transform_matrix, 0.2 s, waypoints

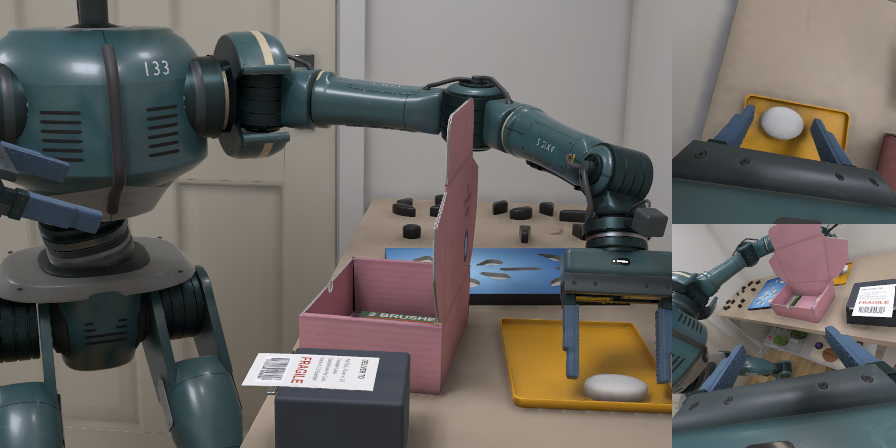R 439 -97 216, -19 91 -38, 97 11 -23, 110. L 646 406 33, 43 -25 -87, -51 -86 0, 78. Base. Camera 1388 -214 411, -90 37 -24, 38 92 0
right matrix: 0.166 0.968 -0.189 0.439 0.409 0.107 0.906 -0.097 0.897 -0.228 -0.378 0.216; gripper: 0.110
left matrix: 0.748 -0.506 0.429 0.646 -0.437 -0.863 -0.254 0.406 0.499 0.002 -0.867 0.033; gripper: 0.078
base: 0.000 0.000 0.000

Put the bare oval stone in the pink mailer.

right matrix: 0.166 0.968 -0.189 0.439 0.408 0.107 0.907 -0.097 0.898 -0.228 -0.377 0.216
left matrix: 0.748 -0.505 0.430 0.646 -0.437 -0.863 -0.253 0.406 0.499 0.002 -0.866 0.023
